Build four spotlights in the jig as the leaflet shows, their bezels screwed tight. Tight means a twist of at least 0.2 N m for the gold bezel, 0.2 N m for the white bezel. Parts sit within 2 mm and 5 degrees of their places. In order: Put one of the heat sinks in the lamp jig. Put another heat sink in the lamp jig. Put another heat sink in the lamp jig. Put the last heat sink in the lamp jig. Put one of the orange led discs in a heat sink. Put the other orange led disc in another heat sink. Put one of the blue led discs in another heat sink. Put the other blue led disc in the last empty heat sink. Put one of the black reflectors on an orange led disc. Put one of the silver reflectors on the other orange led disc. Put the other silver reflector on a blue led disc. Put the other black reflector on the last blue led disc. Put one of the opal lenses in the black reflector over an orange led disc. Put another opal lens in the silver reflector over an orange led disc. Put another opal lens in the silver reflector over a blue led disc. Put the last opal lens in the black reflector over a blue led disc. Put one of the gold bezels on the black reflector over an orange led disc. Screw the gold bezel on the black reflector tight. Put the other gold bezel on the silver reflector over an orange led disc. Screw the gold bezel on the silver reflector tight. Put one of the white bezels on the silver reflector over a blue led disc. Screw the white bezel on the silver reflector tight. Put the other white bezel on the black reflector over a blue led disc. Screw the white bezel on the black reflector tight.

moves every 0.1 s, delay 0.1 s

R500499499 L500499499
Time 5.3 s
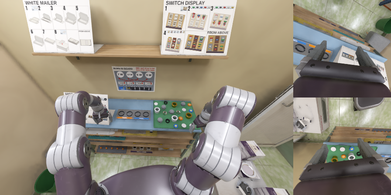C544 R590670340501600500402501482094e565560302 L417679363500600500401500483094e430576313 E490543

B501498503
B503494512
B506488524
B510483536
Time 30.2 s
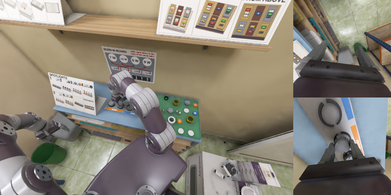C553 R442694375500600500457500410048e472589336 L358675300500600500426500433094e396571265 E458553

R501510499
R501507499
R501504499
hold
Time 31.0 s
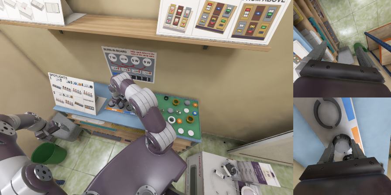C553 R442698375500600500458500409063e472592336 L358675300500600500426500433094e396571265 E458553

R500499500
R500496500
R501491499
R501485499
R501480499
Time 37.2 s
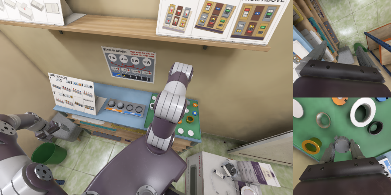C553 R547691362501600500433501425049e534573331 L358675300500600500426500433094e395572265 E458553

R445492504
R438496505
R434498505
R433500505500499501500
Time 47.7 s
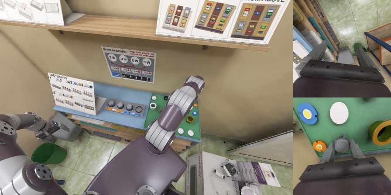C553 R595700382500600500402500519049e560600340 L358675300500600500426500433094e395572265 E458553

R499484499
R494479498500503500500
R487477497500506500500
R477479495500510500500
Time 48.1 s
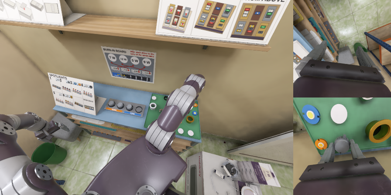C553 R593694381501600500402501521049e558593338 L357675300500600500426500433094e394572265 E458553

R467483493500513500500
R456488492500515501500
R447492491500516501500
R441496490499516501500
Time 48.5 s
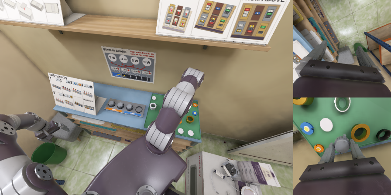C553 R578688379501600501408501540049e548582337 L358675300500600500426500433094e395572265 E458553

R438498489499516501500
R436499488500516501500
R436499488500516501500
R436499488500516501500
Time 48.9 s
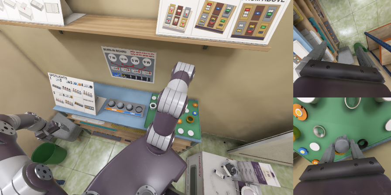C553 R556688376501600501418501557049e538576336 L358675300500600500426500433094e395572265 E458553

R436499489500515501500
R437499489500515501500
R437500489500516501500
R436500489500516501500
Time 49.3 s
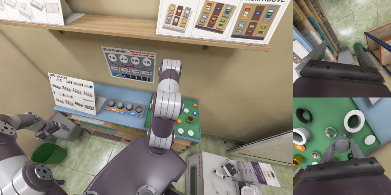C553 R529688372501600501433500574049e523572335 L358675300500600500426500433094e395572265 E458553

R436500488500516501500
R440499489500516501500
R445499490500515501500
R453500492500515502500
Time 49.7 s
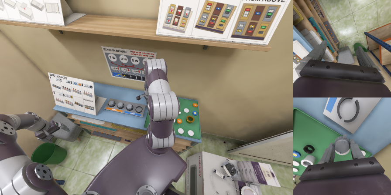C553 R501688368502600501454500589049e504570333 L358675300500600500426500433094e395572265 E458553

R461501493500515502500
R471502494500514501500
R480503496500511501500
R489503498500506501500
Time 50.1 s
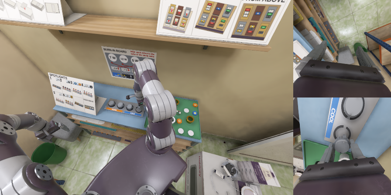C553 R486689365501600500473500596049e496572332 L358675300500600500426500433094e395571265 E458553

R495504499500503500500
R498506499
R500507499
R501505499
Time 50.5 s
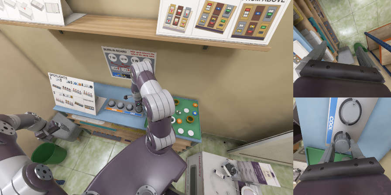C553 R484691365501600500478500597049e495573333 L358675300500600500426500433094e395571265 E458553

R501502499
R500500499
hold
hold
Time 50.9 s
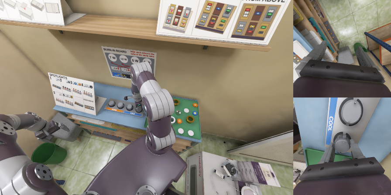C553 R484693365501600500478500597049e495574334 L358675300500600500426500433094e395571265 E458553

hold
hold
hold
R501499500
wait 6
R501503499
R501507499500501500500
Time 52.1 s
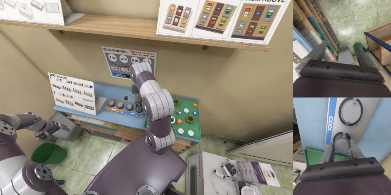C553 R484693365501600500478500597049e495575334 L358675300500600500426500433094e395571265 E458553

R501510499
R500510499
R500507499
R501504499
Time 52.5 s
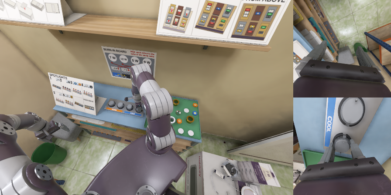C553 R484697365501600500478500598049e494578335 L358675300500600500426500433094e395571265 E458553

hold
hold
hold
R500500499500500500514
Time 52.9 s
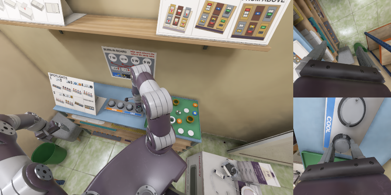C553 R484698365501600500478500598049e494578336 L358675300500600500426500433094e395572265 E458553

R500500499500500500513
hold
hold
R501496499
R501491499
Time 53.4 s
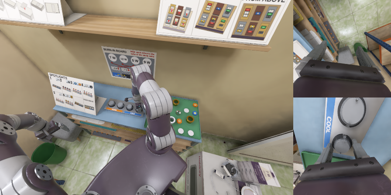C553 R484698365501600500478500598062e494578336 L358675300500600500426500433094e395571265 E458553

R501486499
R500481499
R503481499
R508484497
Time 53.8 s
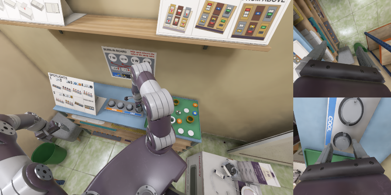C553 R484693365500600501478500598062e495575334 L358675300500600500426500433094e395571265 E458553

R518489493
R528491491
R539493487500500500495
R549495484
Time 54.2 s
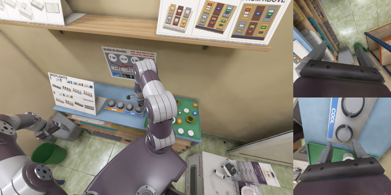C553 R491688363500600501478499598062e500569331 L358675300500600500426500433094e395572265 E458553

R556497481e533492491
R561498480e536494490
R563499478e538496490
R564499478e538496490
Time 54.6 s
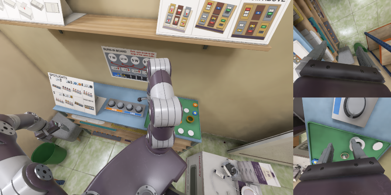C553 R513686356500600501478499598057e513565327 L358675300500600500426500433094e395571265 E458553

R564499478499500499500e538498490
R564499479e538499489
R562500479e536501488
R559499480e534503487
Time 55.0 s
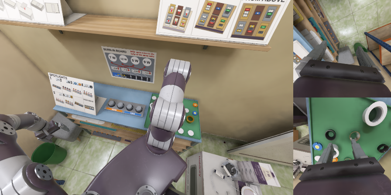C553 R542686346499600500478499598057e534565321 L358675300500600500426500433094e395572265 E458553

R552499483500501499500e530504488
R544500485e525505491
R534502488499500499500e519505494
R524502491e513505496 Le500500500
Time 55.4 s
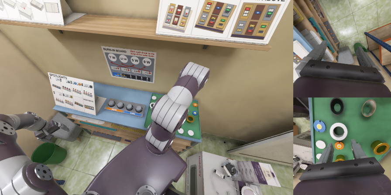C553 R560686340499600501479499598057e543565318 L358675301500600500426500433094e395571265 E458553

R516503494
R509504496
R504505498
R502506499
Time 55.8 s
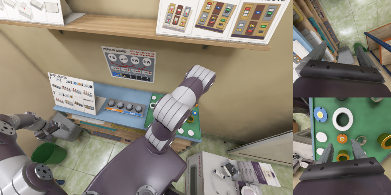C553 R568688337499600500479500598057e548568317 L358675301500600500426500433094e395571265 E458553

R501506499
R500504499
R500502499
hold
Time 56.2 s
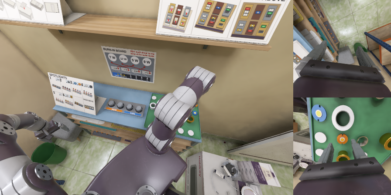C553 R568690337500600500479500598057e548569317 L358675301500600500426500433094e395571265 E458553

hold
hold
R500504499
R501510499
R501516499
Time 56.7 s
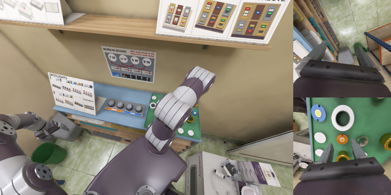C553 R568692338500600500479500598057e549571319 L358675301500600500426500433094e395571265 E458553

R501519499501500499500
R500519499
R500516499
R500511499
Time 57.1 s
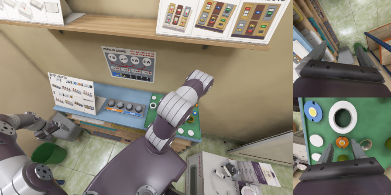C553 R568700338500600500479500598057e552578321 L358675301500600500426500433094e395571265 E458553

R500506498500500500479
hold
hold
R500499499
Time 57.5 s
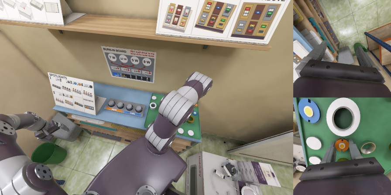C553 R568702337500600500478500598042e552579322 L358675301500600500426500433094e395571265 E458553

R500498499
R500494499
R500488499
R500482499
R499478499500499500500
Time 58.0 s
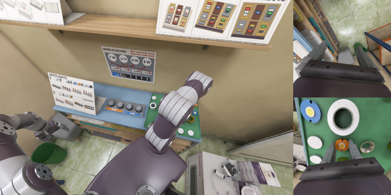C553 R568699338501600500479500598042e551576320 L358675301500600500426500433094e395571265 E458553

R495479500500495500500
R488481502500488501500
R478484506500480501500
R468487509500473500500
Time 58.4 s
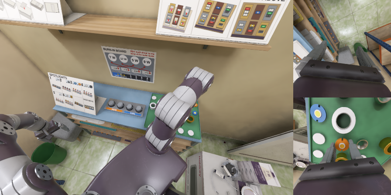C553 R566692338501600500471500596042e547570319 L358675301500600500426500433094e395571265 E458553

R457491511500470500500
R449494512500469501500
R442496514500469501500
R439497516500469501500
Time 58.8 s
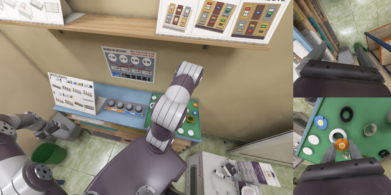C553 R546688344501600500431501572042e532565322 L358675301500600500426500433094e395571265 E458553

R438498516500469502500
R437498516500469502500
R437498516500469502500
R437498516500470502500
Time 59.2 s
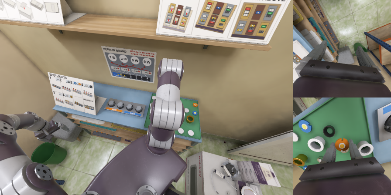C553 R524687350502600500408502540042e520565326 L358675300500600500426500433094e395571265 E458553

R437498516500470502500
R437498517500469502500
R437498517500469502500
R438498517500469502500
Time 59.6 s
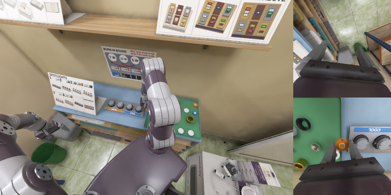C553 R495686359502600500400502492042e500567329 L358675300500600500426500433094e395571265 E458553

R438498516500469502500
R437498516500469501500
R437498517500469501500
R437498517500469502500
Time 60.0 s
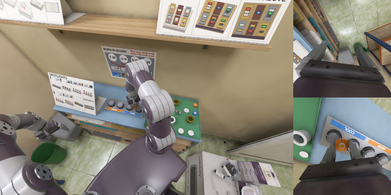C553 R472686365501600500411501454042e489571330 L358675300500600500426500433094e395571265 E458553

R437498517500469502500
R438498517500469501500
R441498516500470501500
R445499515501469502500
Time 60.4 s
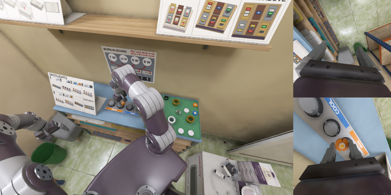C553 R446685373501600500440500420042e476579333 L358675300500600500426500433094e396571265 E458553

R454500512501469502500
R463501510500470501500
R473502507500474501500e484520506 Le499501501
R481503505501480501500e488514504
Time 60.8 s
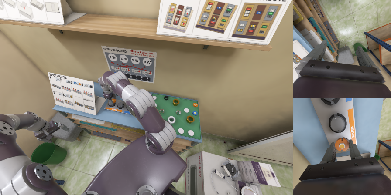C553 R425685379501600500484500401042e464592335 L358675300500600500426500433094e396571265 E458553

R489504503501488501500e492511502
R495505501500494501500e496510501
R499505500e498508502
R501507500500499500500e498508501
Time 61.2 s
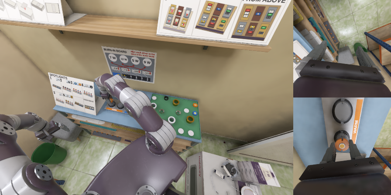C553 R421688380500600500500500400042e462596336 L358676300500600500426500433094e396571265 E458553

R501505500
R501503499
hold
hold
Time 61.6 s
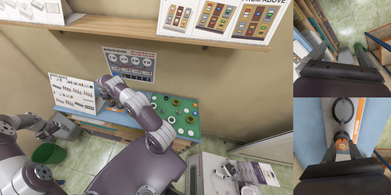C553 R421690380501600500500500400042e462597336 L358676300500600500426500433094e396572265 E458553

hold
hold
R501503500
R501507501
R501508501
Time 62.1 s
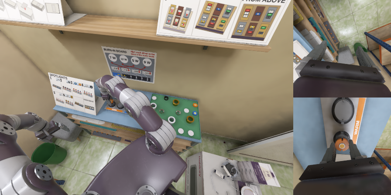C553 R421691380501600500500500400042e462599337 L358676300500600500426500433094e396572265 E458553

R501507500
R501505499
R501503499
R501501499
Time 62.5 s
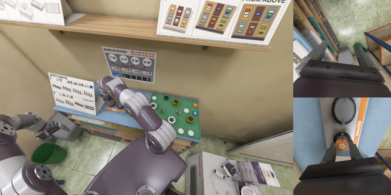C553 R421694380500600500500500400042e462601337 L358676300500600500426500433094e396572265 E458553

hold
hold
R501501499500501500515
R501501499500501500513
hold
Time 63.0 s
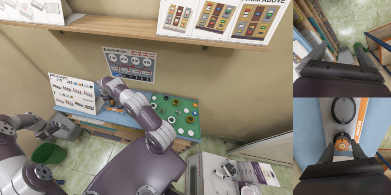C553 R421694380501600500499500400055e461601337 L358676300500600500426500433094e396572265 E458553

hold
R501497499
R501494499
R501491499
R501489499
